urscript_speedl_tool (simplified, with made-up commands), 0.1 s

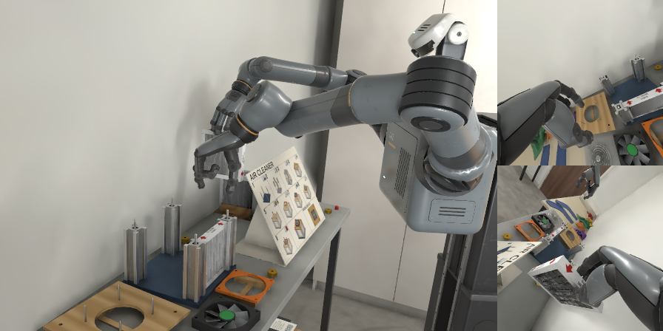R -52 340 1441, -23 97 11, -40 1 -92, 15, tips 17 30 124, 25 61 125, 6 62 124, -14 59 121. L -54 343 966, 0 100 0, 98 0 -20, 31, tips 17 -13 124, 26 -79 125, 6 -43 74, -13 -40 67. Base. Camera 697, 2 29 96, 100 -6 0

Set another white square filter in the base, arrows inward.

right: speedl(in_tool([0.019, 0.224, 0.000, 0.00, 0.00, 0.00]), a=5)
right: rq_move(255)
right: set_thumb([0.000, 0.000, 0.000])
right: set_index([0.000, 0.000, 0.000])
right: set_middle([0.000, 0.000, 0.000])
right: set_ring([0.000, 0.000, 0.000])
left: speedl(in_tool([0.000, 0.000, 0.000, 0.00, 0.00, 0.00]), a=5)
left: rq_move(172)
left: set_thumb([0.000, 0.000, 0.000])
left: set_index([0.000, 0.000, 0.000])
left: set_middle([0.000, 0.000, 0.000])
left: set_ring([0.000, 0.000, 0.000])
set_base([0.000, 0.000, 0.00])
